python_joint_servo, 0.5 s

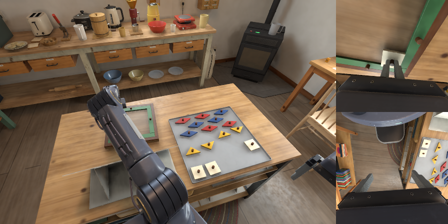R joints -45 24 -4 87 -13 83 45, 377 3 398, 0 0 -100, 0 100 0, 110. L joints 101 56 28 47 -27 46 0, 69 852 57, 5 25 -97, -98 19 0, 12. Torso joints 588. Base. Head 62 46. Camera 9 72 803, 33 61 -72, 88 -47 0
right.servo_j([-0.793, 0.417, -0.074, 1.525, -0.232, 1.440, 0.780])
right.gripper.move(0.110)
left.servo_j([1.759, 0.976, 0.486, 0.819, -0.465, 0.811, -0.005])
left.gripper.move(0.012)
torso.move(0.588)
base.move(0.000, 0.000, 0.000)
head.move(1.077, 0.802)

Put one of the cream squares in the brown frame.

left.servo_j([1.754, 1.006, 0.483, 0.786, -0.464, 0.812, -0.016])
left.gripper.move(0.008)
